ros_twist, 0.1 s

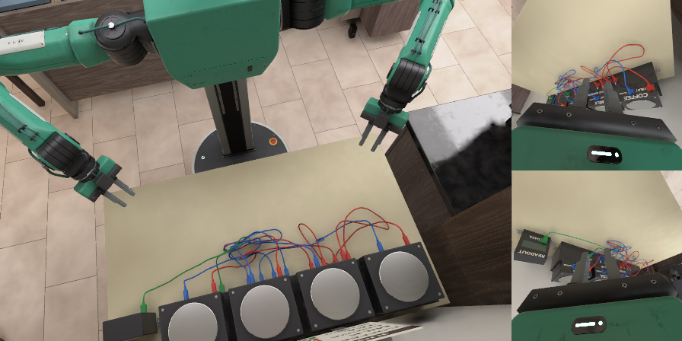R 423 -350 257, 34 36 -87, -72 70 1, 26. L 433 351 260, 36 -36 -86, 71 70 1, 26. Base. Camera 801 -32 1098, -40 5 -91, 23 97 -4

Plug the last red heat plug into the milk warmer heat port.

right_twist: {linear: {x: 0.000, y: 0.000, z: 0.000}, angular: {x: 0.00, y: 0.00, z: 0.00}}
right_gripper: {position: 0.026}
left_twist: {linear: {x: 0.000, y: 0.000, z: 0.000}, angular: {x: 0.00, y: 0.00, z: 0.00}}
left_gripper: {position: 0.026}
cmd_vel: {linear: {x: 0.000, y: 0.000}, angular: {z: 0.00}}
